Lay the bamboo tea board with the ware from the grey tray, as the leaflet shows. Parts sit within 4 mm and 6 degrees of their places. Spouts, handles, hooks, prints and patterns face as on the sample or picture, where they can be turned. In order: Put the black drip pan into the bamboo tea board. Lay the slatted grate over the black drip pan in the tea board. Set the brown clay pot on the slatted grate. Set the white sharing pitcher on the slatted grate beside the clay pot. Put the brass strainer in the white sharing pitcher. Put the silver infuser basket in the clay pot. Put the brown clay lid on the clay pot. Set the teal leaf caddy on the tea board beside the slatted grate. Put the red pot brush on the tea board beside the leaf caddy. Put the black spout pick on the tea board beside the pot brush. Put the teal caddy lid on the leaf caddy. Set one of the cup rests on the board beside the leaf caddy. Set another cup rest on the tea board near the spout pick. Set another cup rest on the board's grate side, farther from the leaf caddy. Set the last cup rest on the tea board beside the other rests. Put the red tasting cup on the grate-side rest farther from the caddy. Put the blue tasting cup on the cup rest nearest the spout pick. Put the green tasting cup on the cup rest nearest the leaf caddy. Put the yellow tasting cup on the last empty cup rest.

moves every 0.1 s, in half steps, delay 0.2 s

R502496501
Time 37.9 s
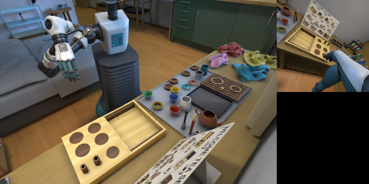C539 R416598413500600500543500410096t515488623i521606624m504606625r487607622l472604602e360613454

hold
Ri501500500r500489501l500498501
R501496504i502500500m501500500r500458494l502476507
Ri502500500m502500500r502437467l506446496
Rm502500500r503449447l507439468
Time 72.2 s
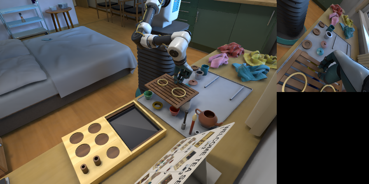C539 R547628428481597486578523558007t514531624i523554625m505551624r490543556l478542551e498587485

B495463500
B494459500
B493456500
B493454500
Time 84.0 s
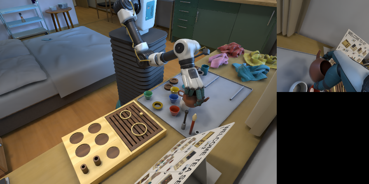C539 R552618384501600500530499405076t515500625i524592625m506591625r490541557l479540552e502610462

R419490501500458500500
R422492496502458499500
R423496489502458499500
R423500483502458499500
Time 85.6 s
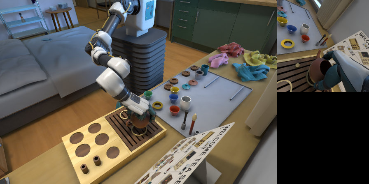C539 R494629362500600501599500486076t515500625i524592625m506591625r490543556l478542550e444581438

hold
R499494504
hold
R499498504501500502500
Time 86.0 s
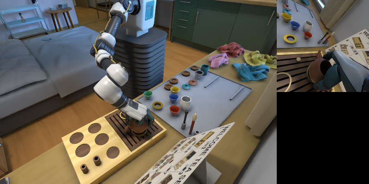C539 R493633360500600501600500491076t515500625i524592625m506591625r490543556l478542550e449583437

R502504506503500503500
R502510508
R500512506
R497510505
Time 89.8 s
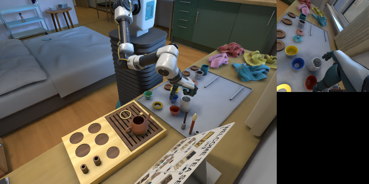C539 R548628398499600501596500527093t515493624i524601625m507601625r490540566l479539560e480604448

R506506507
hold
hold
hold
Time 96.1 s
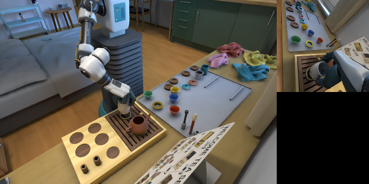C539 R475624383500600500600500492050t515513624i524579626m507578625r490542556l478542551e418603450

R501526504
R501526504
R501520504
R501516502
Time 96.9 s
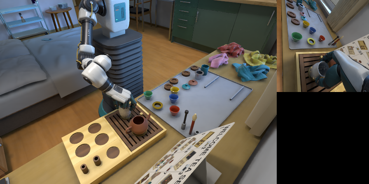C539 R476632383500600500600500492050t515513624i524579626m507578625r490542556l478542551e419605452

R501498502502500499500
hold
hold
Rt500507499i499497499m500496499
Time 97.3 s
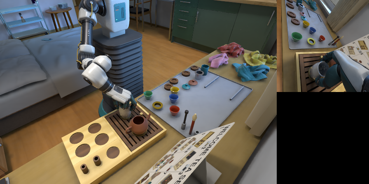C539 R476632384501600500600499492050t515513624i524578626m507578625r490542556l478542551e419605452

Rt499500500i500499500m500499500
Rt500498500i500502500m500502500
Rt500496500i500505500m500505500
Rt500495500i500508500m500508500r500499502l500499501
Ri500506500r500497503l500498505
Rt500499500i500503500r500499506l500499504
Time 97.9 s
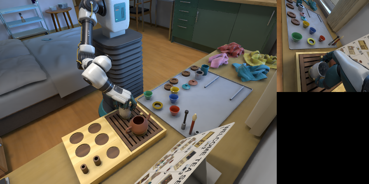C539 R476633384501600501600499492055t515510624i524581626m507580625r490542556l478542551e419605452

Rm500501500r500499504l501498504
Rr500500503l501499504
Rr500500502l501499504
R501486502r500500502
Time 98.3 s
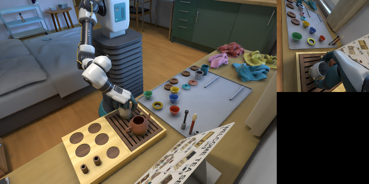C539 R476633384501600501600499492064t515507624i524586626m507586625r490540561l478540555e419605452

R501468502r500500502
R508448506r500500502
R522434515498498501500r500500502
R547442529500496500500
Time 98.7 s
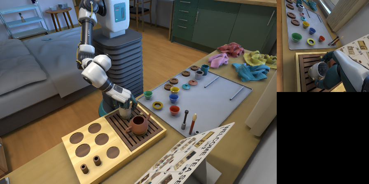C539 R476630384501600501600499492064t515508624i524586626m507586625r490540564l479539559e419604451

R573468541500494500500
R590502551500492500500
R597528553500492500500
R594546552500492500500
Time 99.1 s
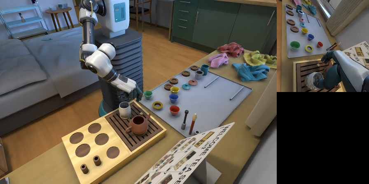C539 R484621388501600500600499494064t515508624i524586626m507586625r490540566l479539559e426604451

R590556551500492500500
R585564548498492501500
R580570545498492501500
R565566537
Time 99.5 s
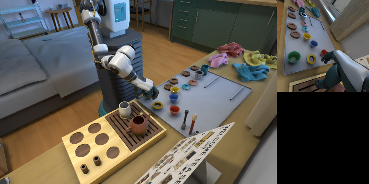C539 R501628397501600501600499499064t515508624i524586626m507586625r490540566l479539559e444608460

R544554526500496500500
R522536515
R510514508
hold
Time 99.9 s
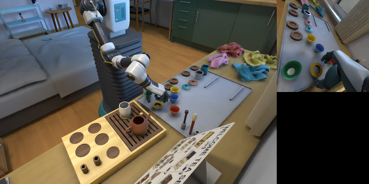C539 R517643405500600500600500504064t515508624i524586626m507586625r490540566l479539559e454610468

hold
R499496502
Rt500501500
R498504501t500506500i499498500m500497500r500500499
R498512501498500501500t500501500i500501500m499500500r500500501
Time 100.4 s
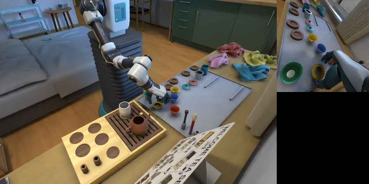C539 R518645406500600500600500505064t515508624i524586626m507586625r490540566l479539559e455610469

R498516501i500499500m500499500
R501514502r500500501
R501512502
R501508502
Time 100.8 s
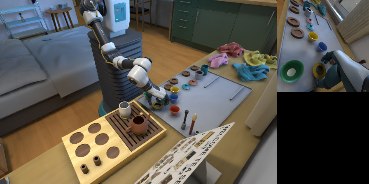C539 R518648405500600500600500505061t515509624i524586626m506585625r490540566l479539559e454610469

hold
R501498502
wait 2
Rt500505500i500496500m500495500
hold
Rt500505500i500496500m500495500
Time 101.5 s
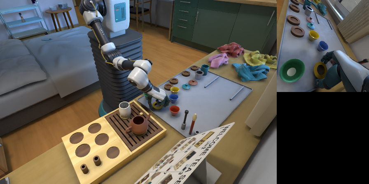C539 R518650405500600500600500505061t515509624i524585626m507585625r490540566l479539559e454610469

Rt500499500i500495500m500495500
Rt500499500i500495500m499500500
Rt500501500i500500499m500499500
Rt501508500i500500499m500499500r500501498l500501499
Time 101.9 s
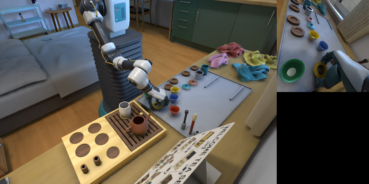C539 R518650405500600500600500505054t515512624i524581626m507580625r490540566l479539559e454610469

Rt501509500m500497500r500500497l500500498
R499486502i499498500m500497499l501500497
R499468502i499497501m500495499r500500497l501500497
R488446495500502500500r500500497
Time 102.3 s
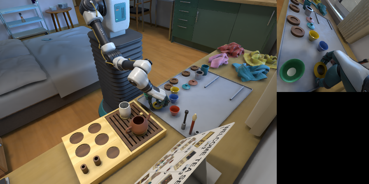C539 R518650405500600500600500505053t515513625i524581625m506580626r490540565l479539558e454610469

R472426487500506500500t500505499i500496500m500496499r500500497l500501498
R451416478500508500500r500501498
R437418471500510500500
R424424462501514502500
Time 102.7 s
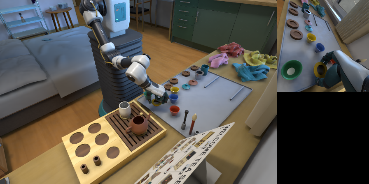C539 R515641404500600500600500503052t515513625i524580626m506580625r491540561l479540555e453610467

R419432459501516502500t499507500i500498500r499501498l500501499
R415442458500516500500
R410450457500516500500
R408460456500516500500
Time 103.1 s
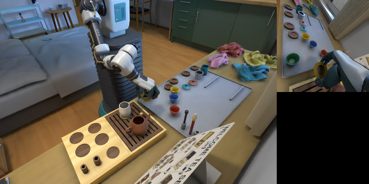C539 R501626397500600499600500494052t515512624i524580625m506579625r490541560l479540554e442608459

R412474455500516500500
R426492464500512500500
R450510476500508500500
R475516490500504500500
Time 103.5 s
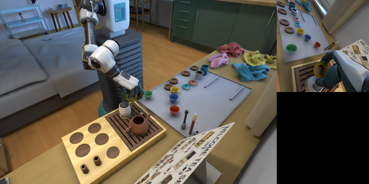C539 R485619389500600499599500484052t514513624i524580626m506579625r490541559l478541553e425605452

R491510498t501506500
hold
hold
R500504500505502497500
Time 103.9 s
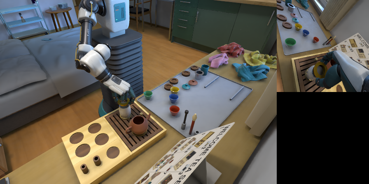C539 R476621384500600500598500479052t514512624i524580626m506579625r490541559l478541553e417604451

R499512498511502493500
R499522498
R502524501
R503522503
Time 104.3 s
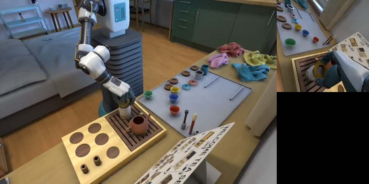C539 R476623383502600503598499478052t515512625i524580626m506579625r490541559l478541553e417603450

R501514504
hold
hold
hold
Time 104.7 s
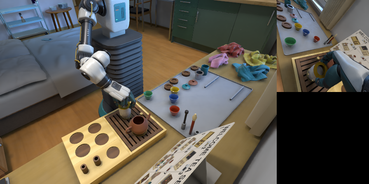C539 R476627383503600504598498478052t515512625i524580626m506579625r490541559l478541553e417605451

R501500502t500503500i500499500m500498500
Rt500499500i500499500m500499500
Rt500498500i500502500m500502500
Rt500496500i500505500m500504500
Rm500504500
Rt500498500m500503500r500500501l500499501
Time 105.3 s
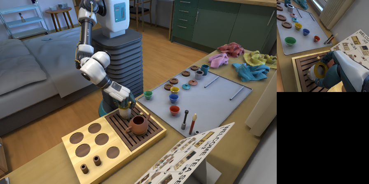C539 R476628383503600504598498478054t515511625i524580626m506580625r490541559l478541553e417605451

Rm500502500r500500502
Rl500500502
Rr500500502l500500502
Rr500500502
R501486502r500500502l500500502
R501470504r500500502
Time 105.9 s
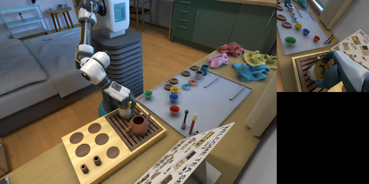C539 R476628383503600504598498478061t515508625i524585626m506585625r490541561l478540555e417605452

R519458503500502500500r500500502l500500502
R546456502498508501500r500500502
R579470502499516502500l501500501
R602490502497522503500r500499501
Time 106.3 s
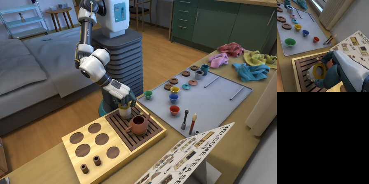C539 R477624383503600504597498478061t515508625i524585626m506585625r490541563l478540557e418604451

R615510503497524503500r500499501l501499501
R613526503495524503500
R604542502497522503500r500500501
R596556502497520503500
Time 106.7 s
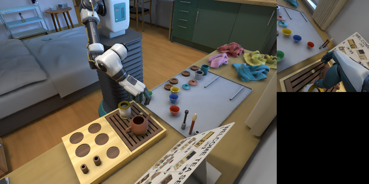C539 R496621383502600503594499465061t515508625i524585626m506585625r490541565l479540558e439604453

R573560502497516503500l500500501
R542556503496510501500
R517538502
R505518503
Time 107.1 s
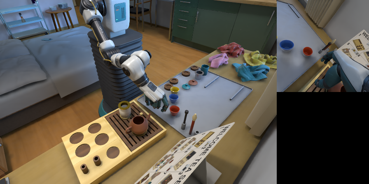C539 R515632383500600502588501452061t515508625i524585626m506585625r490540566l479539559e456602460

R501502502
hold
hold
B500500501
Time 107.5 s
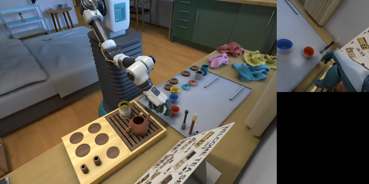C539 R517637383500600500587500451061t515508625i524585626m506585625r490540566l478539560e457603461

B498502507
B496506519
B492510534
B489513547
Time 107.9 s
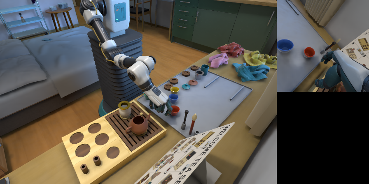C539 R519638384500600500588500452061t515508625i524585626m506585625r490540566l478539560e458603462

B486516557
B485518566
B483519571
B482520575
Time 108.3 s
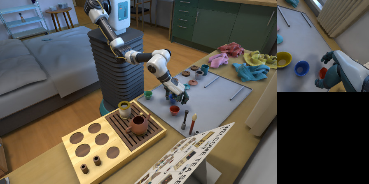C539 R544637404500600500594500465061t515508625i524585626m506585625r490540566l478539560e470603470

B482520574
B483520572
B485518566
B487516557
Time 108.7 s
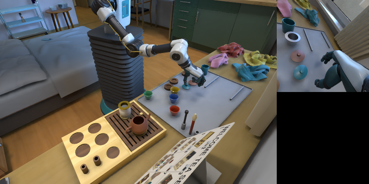C539 R574637439500600500599500487061t515508625i524585626m506585625r490540566l478539560e487603488

B490513546
B493509533
B496505519
hold
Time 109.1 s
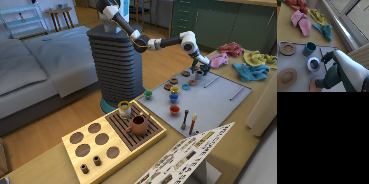C539 R591637469500600500600500503061t515508625i524585626m506585625r490540566l478539560e499603504

hold
hold
hold
hold
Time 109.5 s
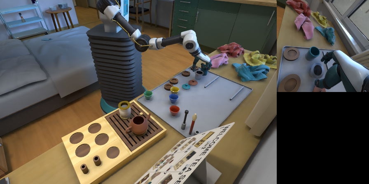C539 R593638472500600500600500505061t515508625i524585626m506585625r490540566l478539560e501603507

R500504508
R503512510
R502512508
R501506504
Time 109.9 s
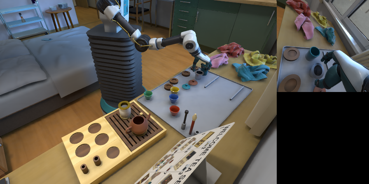C539 R593638473500600500600500505061t515508625i524585626m506585625r490540566l478539560e500603507

R499506502
R497510503
R499508502
R499506502
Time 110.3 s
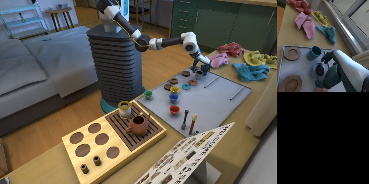C539 R593641473500600500600500505061t515508625i524585626m506585625r490540566l478539560e500603508

hold
hold
hold
Rt500504500i500495500m500495500
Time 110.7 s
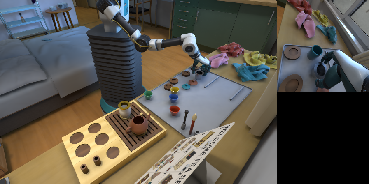C539 R593642474500600500600500505061t515508625i524585626m506585625r490540566l478539560e500604508

hold
Rt500504500m500495500
Rt500504500i500495500m500495500
Rt500499500i500495500m500499500
Ri500498500m500501500
Rt500505500i499499500m500498500r500500499l501500499
